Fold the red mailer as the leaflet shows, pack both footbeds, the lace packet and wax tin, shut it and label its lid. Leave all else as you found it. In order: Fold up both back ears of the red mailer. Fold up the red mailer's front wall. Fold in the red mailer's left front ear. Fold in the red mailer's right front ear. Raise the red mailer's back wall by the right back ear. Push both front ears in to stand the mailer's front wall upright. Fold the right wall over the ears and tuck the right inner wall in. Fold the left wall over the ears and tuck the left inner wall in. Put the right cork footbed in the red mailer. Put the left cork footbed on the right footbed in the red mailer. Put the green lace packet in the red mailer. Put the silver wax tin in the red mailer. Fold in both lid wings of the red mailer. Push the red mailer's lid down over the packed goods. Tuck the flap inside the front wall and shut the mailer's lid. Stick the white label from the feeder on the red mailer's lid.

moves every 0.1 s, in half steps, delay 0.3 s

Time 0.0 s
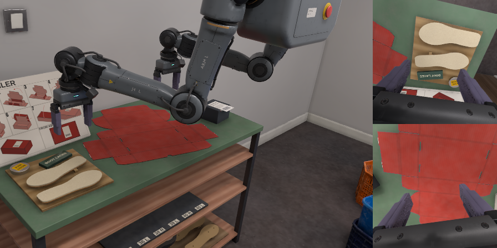C525 R491629601500600500430500428094e578590582 L423631504500600500430500428094e510596488

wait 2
Re502500510
hold
Re498498514
hold
Re495494517
hold
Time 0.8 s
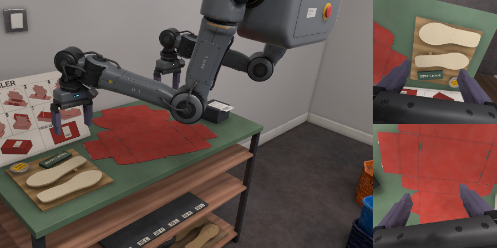C525 R491629601500600500430500428094e578590584 L423631504500600500430500428094e510596488

hold
hold
B500501500
B497510497
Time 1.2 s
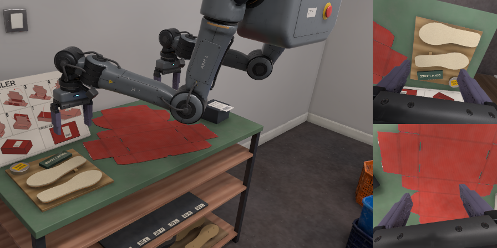C525 R491629601500600500430500428094e578589587 L423631504500600500430500428094e510595488

B493525492
B489539488
B487546486
B488545486
B490537489
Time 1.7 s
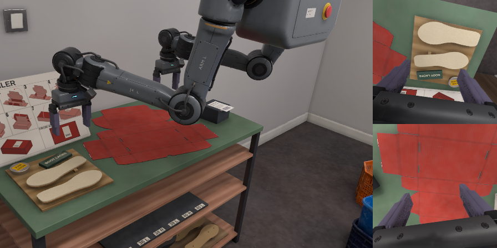C525 R490629599500600500430500429094e576589582 L421632502500600500430500429094e507595484

B494522493
hold
hold
hold
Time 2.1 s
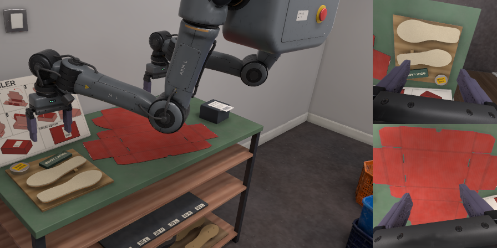C525 R482629583500600500427500432094e569589565 L409631489500600500427500432094e496595470

hold
hold
hold
hold
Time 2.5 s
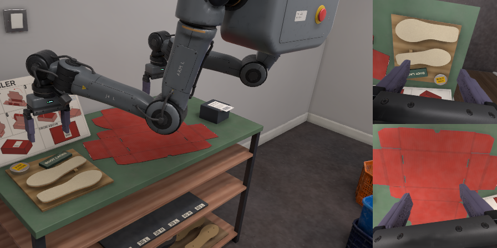C525 R483629583500600500426500432094e568589563 L409631490500600500426500432094e495595469

E495500
E474500
E442500
E413500
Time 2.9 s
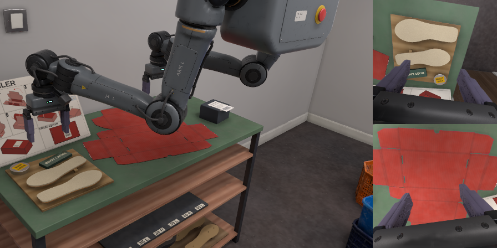C525 R482629582500600500427500432094e568589563 L409631489500600500427500432094e495595469

E399500
E404500
E429500
hold
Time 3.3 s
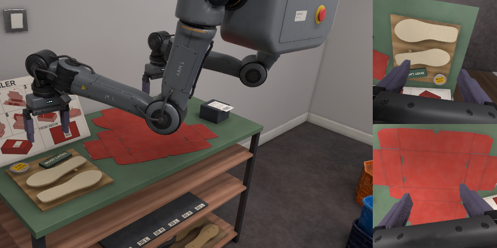C525 R482629582500600500427500432094e568589563 L409631489500600500427500432094e495595469

hold
hold
hold
hold
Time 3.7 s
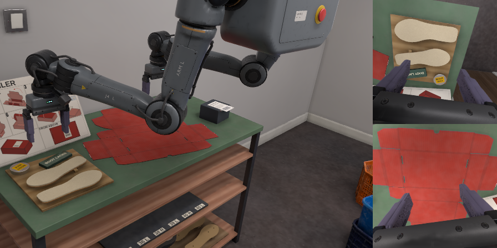C525 R482629582500600500427500432094e568589563 L409631489500600500427500432094e495595469

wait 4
Re503502491
R507504507500494500484 L504504510500508500484
R526516528500478500500 L520514542500532500500
R538524544500470500500 L530522561500546500500
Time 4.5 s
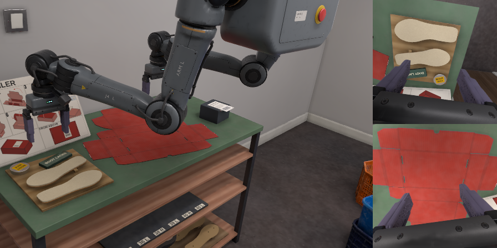C525 R482629582500600500427500432094e568589563 L409631489500600500427500432094e495595469

R527516530500482500500 L521514541500530500500
R507504507500494500500e506504489 L504504510
R499500499500496500485e501504487 L497500500500504500485
R519512521500484500500e513506493 L514510531500524500500
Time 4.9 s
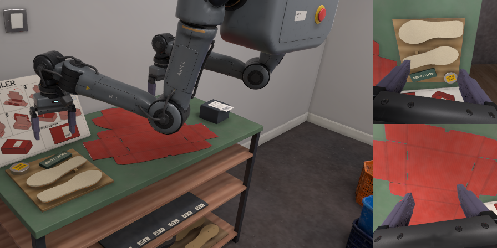C525 R487632588500600500436500423079e572591562 L412634497500600500414500449087e497596471

R543526545500468500483 L531522568501548499483
R554532556500460500500 L541530583501560499500
R551530556500458500483 L537528582500564500483
R548530553500458500500 L537526579500564500500
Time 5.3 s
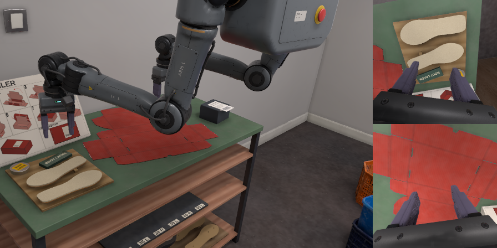C525 R489633590500600500443500418063e574592560 L414635501500600499409500459063e498596471

R547530555500460500483 L536526580501562501483
R551532556500460500500 L537528582501562501500
R551530556501458501482 L537528582500562500482
R550530555500458500500 L536528580500562500500
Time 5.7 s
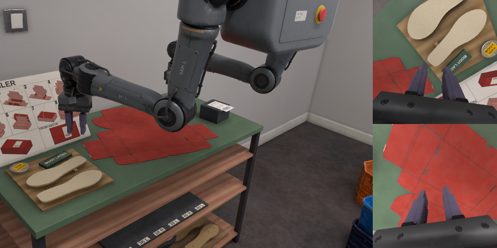C525 R501640603500600500472500404032e580594560 L423641519500600499400500507032e501596475

R547530552501462499500 L534526576501560499500
R530518532501476499500 L523516548501538499500
R511506511500492500500 L509504517
hold
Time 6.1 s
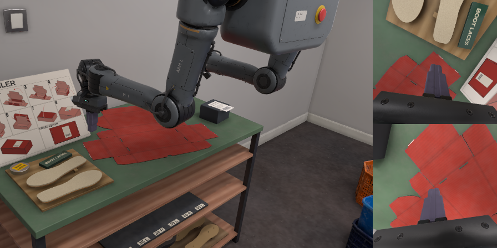C525 R512647615500600499504499400000e584594561 L431648538500600499415500553000e499595479

hold
hold
hold
Le496498507
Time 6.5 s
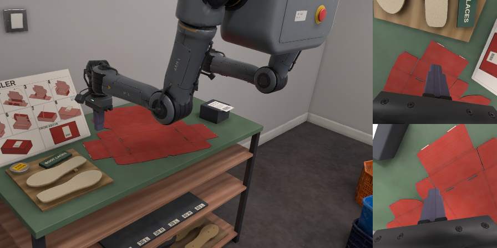C525 R516650619500600500515500401000e585594562 L434650544500600500425500566000e497594481

Le490496513
Le487494513
Le487494513
Le486494514
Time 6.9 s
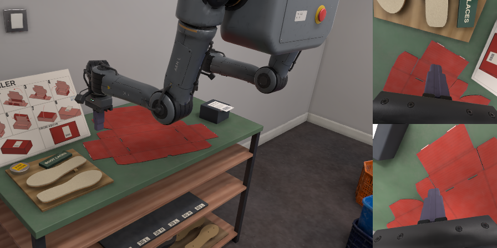C525 R516650620500600500514500401000e585594562 L434650544500600500425500566000e497594482

Le483494514
Le482492516
Le479492516
Le477490514
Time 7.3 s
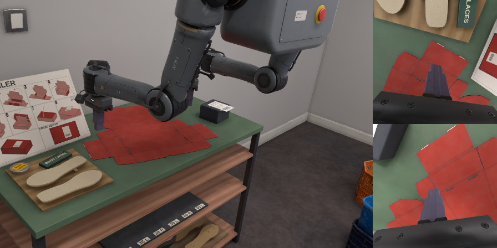C525 R516650620500600500514500401000e585594562 L434650544500600500425500566000e494593485

Le480492511
hold
hold
hold
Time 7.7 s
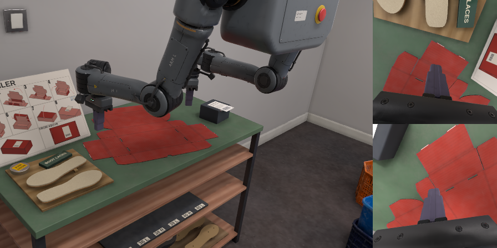C525 R516650620500600500514500401000e585594562 L434650544500600500425500566000e490591488

hold
hold
hold
L499496507501502501500
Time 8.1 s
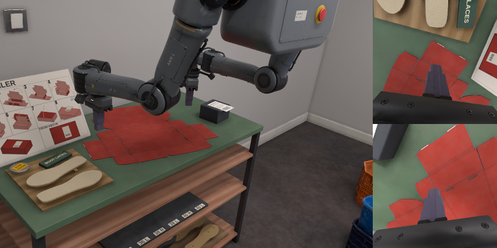C525 R516650620500600500514500401000e585594562 L434650544500600500425500566000e489591489

L493488518504502504500
L489482531506502506500
L489474542507502507500
L488468552511502508500e472490509
L488462561513504510500e465486507
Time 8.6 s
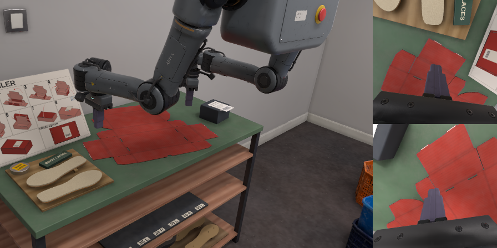C525 R516650619500600500514500401000e585594562 L433648547498600502426497567000e488590489

L489458565513506510500e465484507
L495454574514506511500e462480507
L502454575516506510500e458478506
L506454574516508510500e455476506
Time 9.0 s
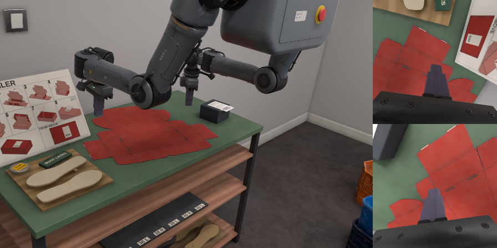C525 R516650619500600500514500401000e585595562 L430641559491599510428487568000e482588490

L510458569514508508500e453472505
L519464564514508506500e452470503
L524472555513510504500e451466502
L526482542509510503500e450464499
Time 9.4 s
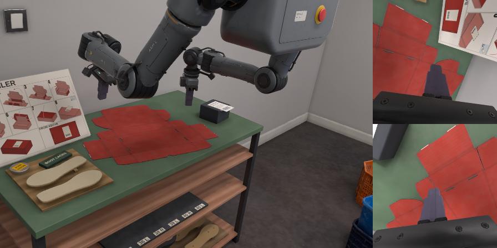C525 R516650620500600500514500401000e585595562 L431630576484596522433473570000e473583492

L526492531506508500500e452462497
L527504518504508499500e452462495
L525514503500508497500e453460490
L520524486496504496500e456458490
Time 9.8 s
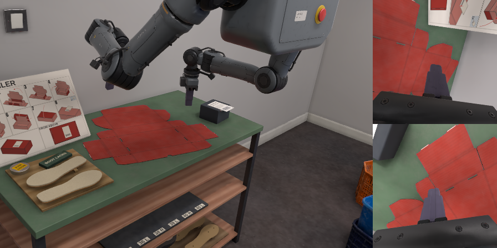C525 R516650620500600500514500401000e585594562 L436625587483594530439466571000e462576492

L514532472493502493500e458458489
L507538459491500492500e460460486
L500540446489498492500e463460483
L494542438486496492500e466460483
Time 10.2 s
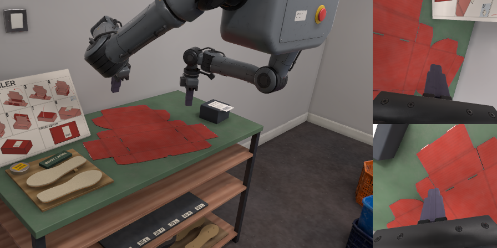C525 R516650620500600500514500401000e585594562 L441629586486594530441468574000e452567491

L491542432486494492500e469462483
L487538428484492490500e473466482
L484534425484490490500e477468483
L483530427484490493500e480470483
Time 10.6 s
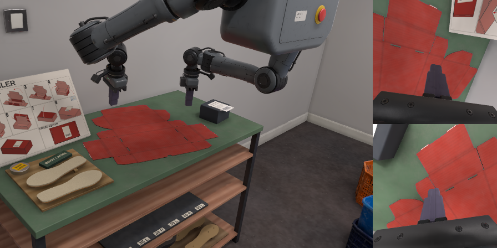C525 R516650620500600500514500401000e585594562 L441638574491597521438478575000e443558487

L484526431486490494500e483474483
L485522438489490494500e486478483
L487518445489490494500e489480486
L488512455490492496500e491484492
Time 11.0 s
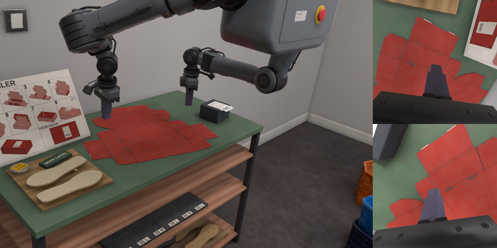C525 R516650619500600500514500401000e585594562 L437646557496600509431491572000e438551483

L493508468494494497500e493488493
L496506479496496499500
L497504489
L499500499
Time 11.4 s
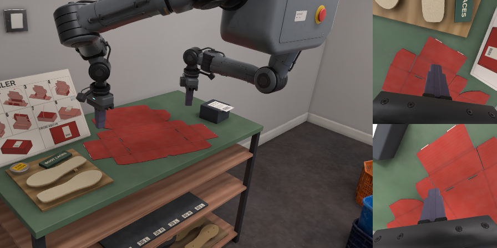C525 R516650620500600500514500401000e585594562 L434649546499600501426499567000e435546480

hold
hold
hold
hold
Re493498504
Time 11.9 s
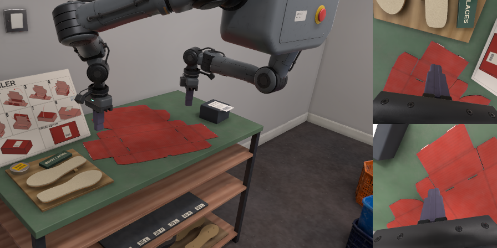C525 R516650620500600500514500401000e585594562 L434650544500600500425500566000e435545479

hold
Re487496510
Re483494514
Re483494514
Re485494516
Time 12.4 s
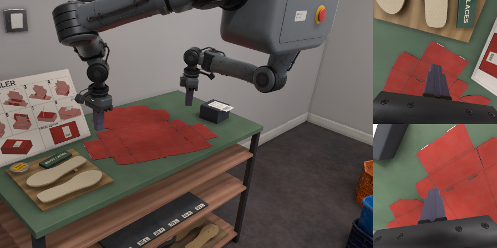C525 R516650619500600500514500401000e584594563 L434650544500600500425500567000e435545479

Re485492516
Re485492518
Re485490521
Re485490521
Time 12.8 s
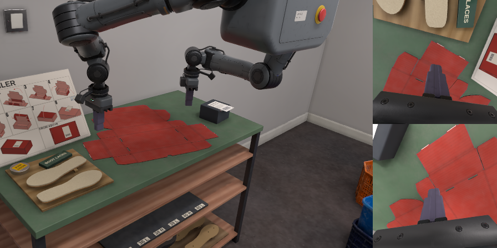C525 R516650620500600500514500401000e581593566 L434650544500600500425500567000e435545479

hold
hold
hold
hold
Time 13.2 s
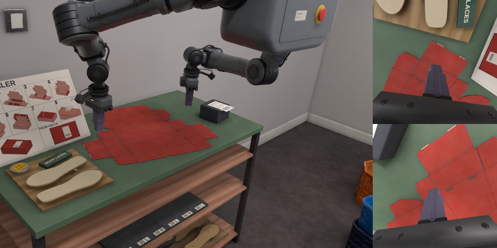C525 R516650620500600500514500401000e578591570 L434650544500600500425500567000e435545479

hold
R499500501
R492496503501498501500
R479488504504498504500
R466480509507498507500
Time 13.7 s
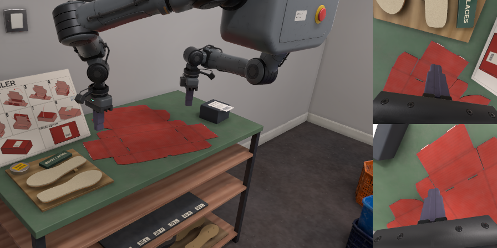C525 R516650620500600500514500401000e577591570 L434650544500600500425500567000e435545479

R455474509507498510500e493490527
R446468509507498513500e492486534
R436462507509496514500e492484537
R432460503510494515500e493482541
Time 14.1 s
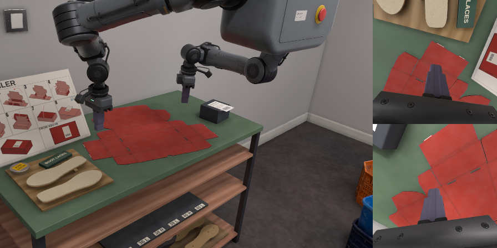C525 R510647621496600504516504401000e577590573 L434650544500600500425500567000e435545479

R431460496510494515500e495480545
R433462490507492516500e496476547
R439466485506492514500e496472550
R449474481504492513500e497468551
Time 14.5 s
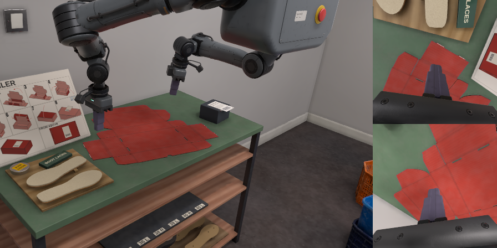C525 R496638622485598511518513403000e575586581 L434650544500600500425500567000e435545479

R459482476501492510500e499466552
R472492475499492507500e500464554
R487504476497492503500e505462552
R504514479496494499500e506460551
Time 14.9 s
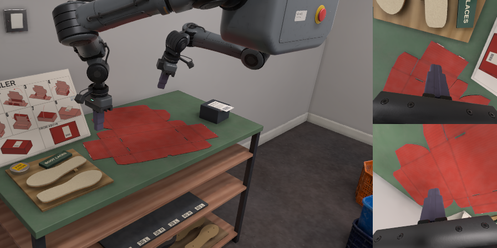C525 R483631618475596514522520405000e574580592 L434650544500600500425500566000e435545479

R521524484494496494500e509458548
R534530491494500492500e510458547
R547534498491502489500e512458542
R557536505491504486500e513462538
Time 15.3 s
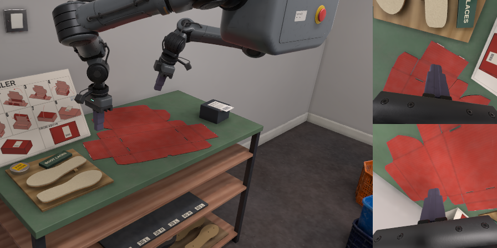C525 R482633613473596511527518405000e575572604 L434650544500600500425500567000e435545479

R562534511491506486500e513462535
R567532512493508484500e514464531
R568530517493510484500e514466528
R565526517494510486500e513470524
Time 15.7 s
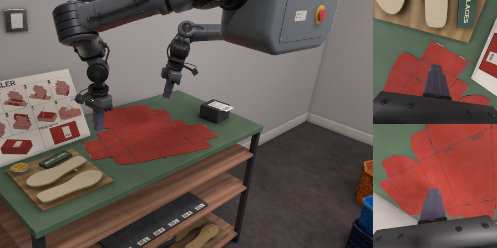C525 R493641613482598506526511404000e577563613 L434650544500600500425500567000e435545479

R561520518496508487500e513476518
R550516515494508489500e509480514
R540514514496508490500e506484511
R528508508499506493500e504488507
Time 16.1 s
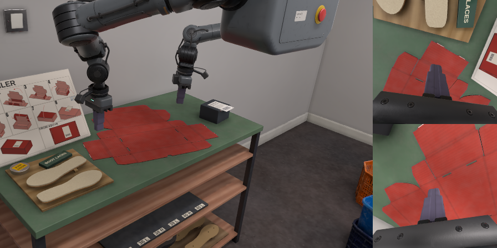C525 R508647617494600502519504402000e581555619 L434650544500600500425500567000e435545479

R516504504
R506500503
hold
hold
